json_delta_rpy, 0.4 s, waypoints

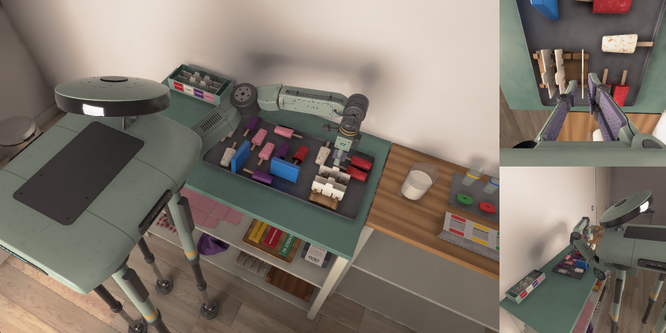R 581 -501 135, -1 1 -100, 100 2 -1, 18. Base. Camera -288 -557 1124, 55 26 -79, 45 -89 2

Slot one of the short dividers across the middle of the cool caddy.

{"arm": {"position": {"x": 0.4, "y": -3.2, "z": -13.6}, "rotation": {"roll": -0.4, "pitch": -0.2, "yaw": 0.5}, "grip": 0.14}}
